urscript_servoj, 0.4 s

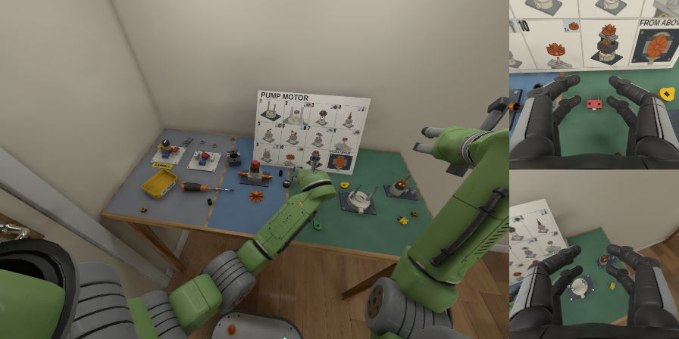R joints 22 -22 96 81 45 -125 134, 522 -377 316, 76 -30 -58, -37 -93 -1, 37, tips 18 -26 147, 18 26 147, -18 27 147, -18 -27 147. L joints -41 4 49 60 -4 -85 150, 624 -123 50, 76 -6 -64, -8 -100 0, 41, tips 18 28 147, 18 -28 147, -18 -28 147, -18 29 147. Torso joints 620. Base. Camera 111 10 625, 66 10 -74, 15 -99 0
servoj([0.3922, -0.3786, 1.6821, 1.4089, 0.7856, -2.1894, 2.3440]) # right
rq_move(181) # right
set_thumb([0.018, -0.026, 0.147]) # right
set_index([0.018, 0.026, 0.147]) # right
set_middle([-0.018, 0.027, 0.147]) # right
set_ring([-0.018, -0.027, 0.147]) # right
servoj([-0.7149, 0.0774, 0.8465, 1.0474, -0.0745, -1.4788, 2.6175]) # left
rq_move(172) # left
set_thumb([0.018, 0.028, 0.147]) # left
set_index([0.018, -0.028, 0.147]) # left
set_middle([-0.018, -0.028, 0.147]) # left
set_ring([-0.018, 0.029, 0.147]) # left
set_torso([0.620])
set_base([0.000, 0.000, 0.0000])

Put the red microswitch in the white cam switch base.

set_index([0.018, 0.027, 0.147]) # right
servoj([-0.7166, 0.0669, 0.8140, 1.0401, -0.0979, -1.4181, 2.6081]) # left
rq_move(173) # left
set_ring([-0.018, 0.028, 0.147]) # left
set_base([0.000, 0.000, -0.0001])
